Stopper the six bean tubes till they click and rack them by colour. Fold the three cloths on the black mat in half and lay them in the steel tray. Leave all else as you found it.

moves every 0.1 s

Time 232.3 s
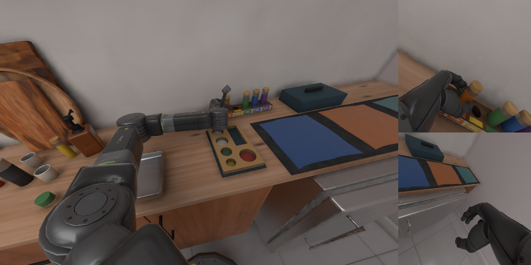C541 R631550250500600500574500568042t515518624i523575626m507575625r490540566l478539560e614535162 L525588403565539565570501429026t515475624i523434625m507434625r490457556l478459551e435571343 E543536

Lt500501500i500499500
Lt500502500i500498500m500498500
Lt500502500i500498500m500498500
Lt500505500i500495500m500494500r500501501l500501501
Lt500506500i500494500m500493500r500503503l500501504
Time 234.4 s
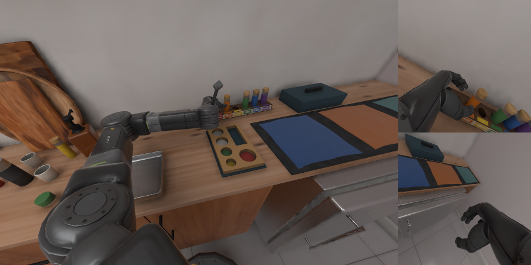C541 R631550251500600500574500568042t515518624i523575626m507575625r490540566l478539560e614535162 L517581395566543562568503426043t515482624i523425625m507424625r490460566l479461560e426567341 E543536

L490490491499505506500
L488488490499506507500
L486487488499507508500
L484486487498508509500
L483486486498509510500
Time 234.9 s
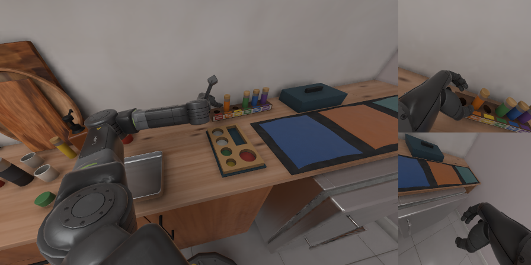C541 R631550251500600500574500568042t515518624i523575626m507575625r490540566l478539560e614535162 L511576390566552554558509419043t515482624i523425625m507424625r490460566l479461560e417562337 E543536

L481485485498510511500
L479484484498510512500
L477485484497510513500
L477486484497510513500
L477487484497510513500
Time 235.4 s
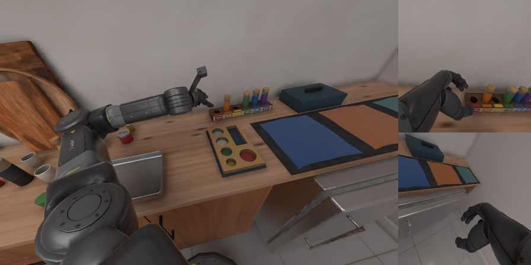C541 R631550251500600500574500568042t515518624i523575626m507575625r490540566l478539560e614535162 L501570382562567541542516411043t515482624i523425625m507424625r490460566l479461560e405556329 E543536

L477488484497510512500
L476490484497510513500
L475491484497510513500
L474491484497510514500
L474492484497511515500e485499483
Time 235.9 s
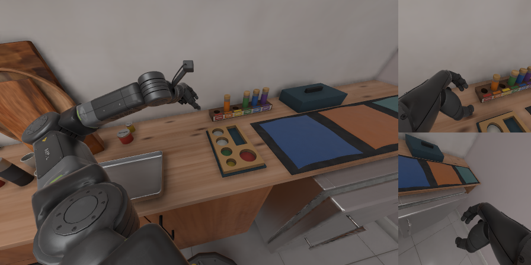C541 R631550251500600500574500568042t515518624i523575626m507575625r490540566l478539560e614535162 L489566374551581527523518404043t515482624i523425625m507424625r490460566l479461560e396553319 E543536

L474492484496511516500
L473493484496511517500
L472493484496511518500
L471494484496512518500
L472494484495511517500
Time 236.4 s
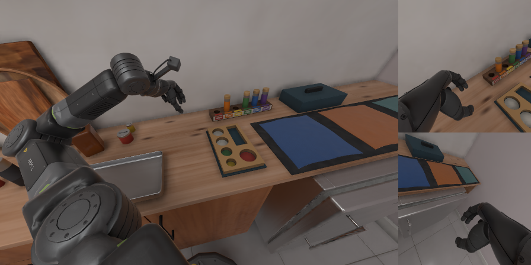C541 R631550251500600500574500568042t515518624i523575626m507575625r490540566l478539560e615535162 L475563365530594514499515401043t515482624i523425625m507424625r490460566l479461560e390553313 E543536

L471495484495511517500
L470495483496510516500
L468496484496508514500
L467496484496506512500
L467497484496505510500e490503482
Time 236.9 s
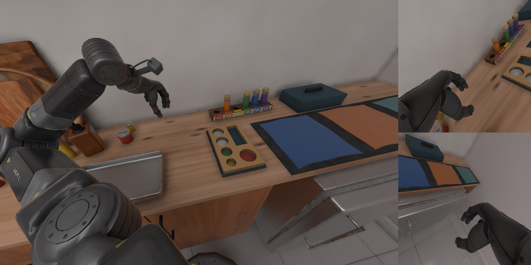C541 R631550251500600500574500568042t515518624i523575626m507575625r490540566l478539560e615535162 L459561357508600504482505402043t515482624i523425625m507424625r490460566l479461560e386553306 E543536

L466498483497503508500e488505477
L465499483497501505500e487506472
L464499483497499503500
L462499482498497501500
L461499482499495501500
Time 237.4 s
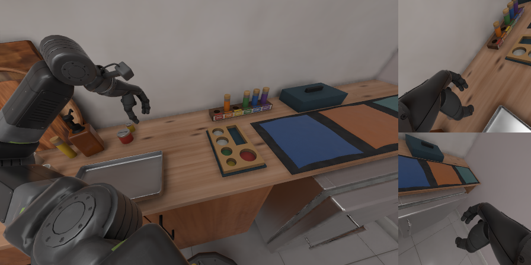C541 R631549250500600500574500568042t515518624i523575626m507575625r490540566l478539560e615535162 L441561348500600499481499402043t515482624i523425625m507424625r490460566l479461560e380555291 E543536

L460499481499493500500
L459499481499492500500e491504454
L458500480499491500500e493503451
L457499480500490501500e496505454
L458499481500489500500e499511463
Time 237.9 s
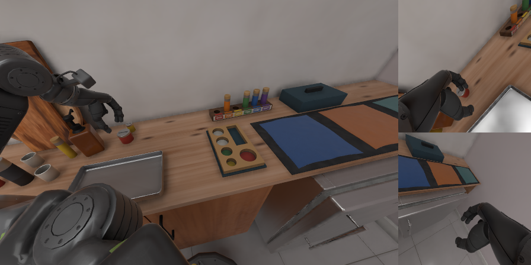C541 R631549251500600500574500568042t515518624i523575626m507575625r490540566l478539560e615535163 L421561338500600498494498400043t515482624i523425625m507424625r490460566l479461560e376558269 E543536

L457499482501488500500e501518469
L456500483500488500500e502518472
L456500484500488501500
L457499486500488501500
L458499487501489501500
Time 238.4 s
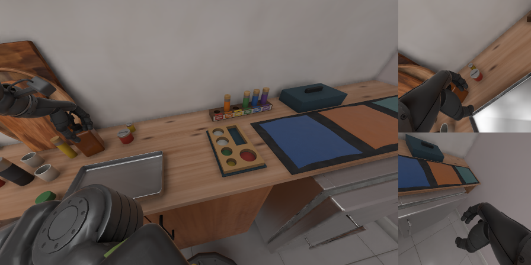C541 R631550251500600500574500568042t515518624i523575626m507575625r490540566l478539560e615535163 L399561330500600499514499401043t515482624i523425625m507424625r490460566l479461560e377565255 E543536

L458499488501489500500e504510483
L457500491500490500500e503513492
L456500495500490501500e502512500
L456502500500491501500e501507502
L456503505500491501500
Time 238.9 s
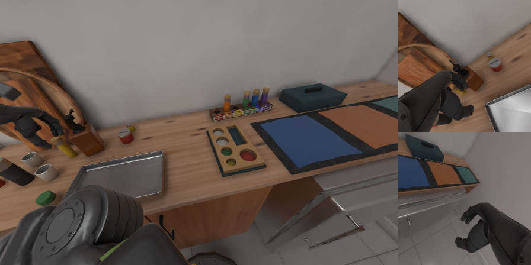C541 R631550251500600500574500568042t515518624i523575626m507575625r490540566l478539560e615535163 L378562326500600500531500405043t515482624i523425625m507424625r490460566l479461560e379570251 E543536

L458504510500491500500
L461505513499492501500
L467505515500493501500
L473505516500494501500
L479505517500495501500
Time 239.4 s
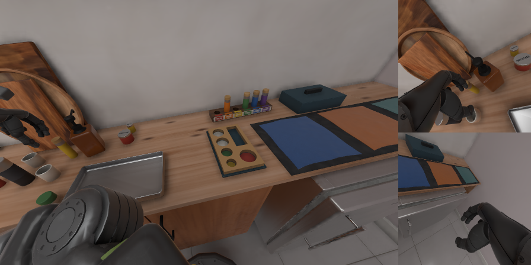C541 R631550251500600500574500568042t515518624i523575626m507575625r490540566l478539560e615536163 L360565332500600500543500410043t515482624i523425625m507424625r490460566l479461560e378569254 E543536

L484505517500496501500
L487505517500497501500
L489505517500497500500
L491505517
L493505517501498500500
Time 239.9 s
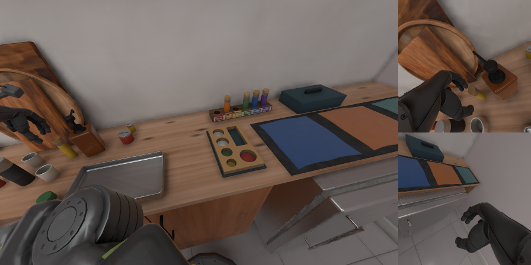C541 R631550251500600500574500568042t515518624i523575626m507575625r490540566l478539560e615536163 L353568340501600499548499412043t515482624i523425625m507424625r490460566l479461560e377567259 E543536

L495504515
L497503513500498501500
L498503511
L499502509
hold
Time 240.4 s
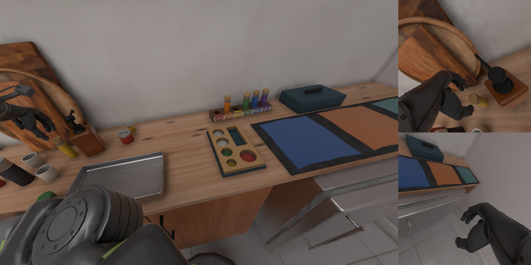C541 R631550251500600500574500568042t515518624i523575626m507575625r490540566l478539560e615536163 L350570346500600499549500413043t515482624i523425625m507424625r490460566l479461560e377566263 E543536

hold
L501499500
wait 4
L503499501
hold
L503499501
